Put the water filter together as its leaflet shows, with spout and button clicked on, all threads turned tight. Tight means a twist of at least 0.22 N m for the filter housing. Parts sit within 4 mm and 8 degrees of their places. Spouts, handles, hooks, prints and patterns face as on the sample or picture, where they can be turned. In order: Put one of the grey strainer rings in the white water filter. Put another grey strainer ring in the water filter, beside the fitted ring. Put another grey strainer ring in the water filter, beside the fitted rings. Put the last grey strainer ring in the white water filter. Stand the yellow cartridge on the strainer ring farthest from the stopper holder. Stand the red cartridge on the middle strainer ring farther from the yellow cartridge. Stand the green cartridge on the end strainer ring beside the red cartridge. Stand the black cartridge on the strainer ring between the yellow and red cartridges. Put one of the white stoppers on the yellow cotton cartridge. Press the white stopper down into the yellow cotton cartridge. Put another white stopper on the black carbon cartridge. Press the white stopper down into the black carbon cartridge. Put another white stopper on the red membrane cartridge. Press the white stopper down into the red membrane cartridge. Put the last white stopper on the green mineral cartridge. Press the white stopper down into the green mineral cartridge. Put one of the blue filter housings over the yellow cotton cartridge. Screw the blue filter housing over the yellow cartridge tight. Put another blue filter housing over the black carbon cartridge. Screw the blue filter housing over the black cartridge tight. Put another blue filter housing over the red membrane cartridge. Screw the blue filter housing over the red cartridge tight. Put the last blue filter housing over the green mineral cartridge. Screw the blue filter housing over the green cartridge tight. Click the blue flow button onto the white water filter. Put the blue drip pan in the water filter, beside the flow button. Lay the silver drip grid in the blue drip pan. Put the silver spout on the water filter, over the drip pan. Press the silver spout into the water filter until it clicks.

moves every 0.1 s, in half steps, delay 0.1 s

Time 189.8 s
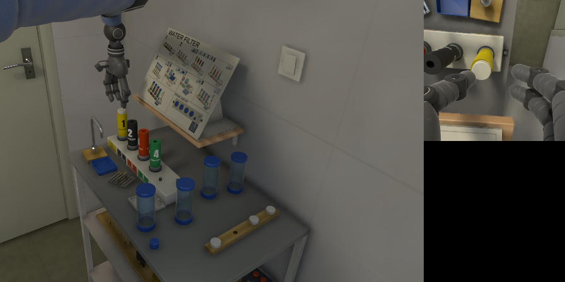C531 R424653571501600500436500577046t500463678i515532678m485532678e454533472

R556490419t500502499
R563492412
R566496411
R566498409498498500500e595494445
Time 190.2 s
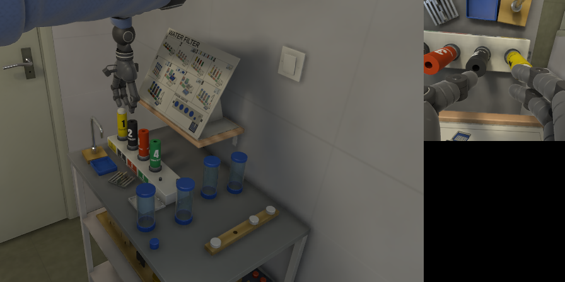C531 R436651555500600501436499577044t500466677i515532678m485532678e478528463

R566498409e589492442
R564498408e586496440
R566500409e582498435
R566500409e579498433
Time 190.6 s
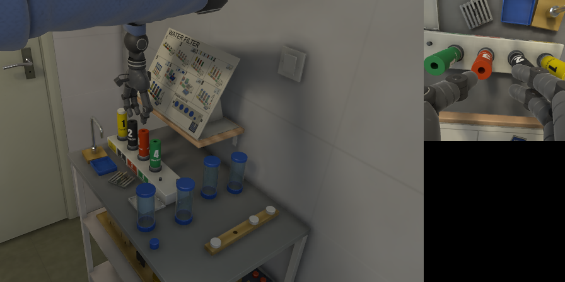C531 R451651536501600501435499576044t500466677i515532678m485532678e499526449

R566502409e575498430
R566500409e573496428
R564500408
R564500410498498500500
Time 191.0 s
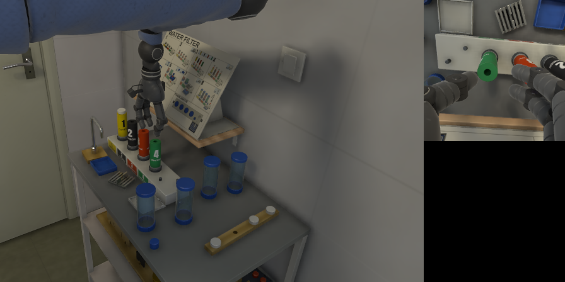C531 R465651517500600501435499576044t500466677i515532678m485532678e516524433

R564504408
R566502409e559498416
R566502409e557494413
R564502410e554498411
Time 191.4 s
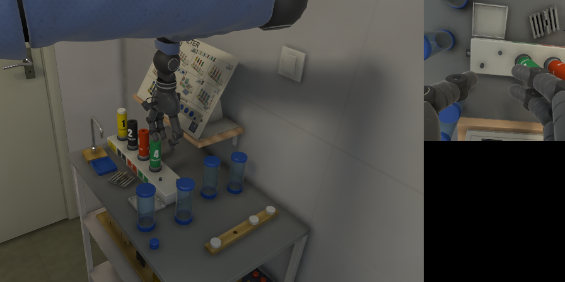C531 R480652497501600501434500575044t500466677i515532678m485532678e530523415

R563502412e550502408
R564508410e549506404
R566506411e543504403
R564510410e536504406
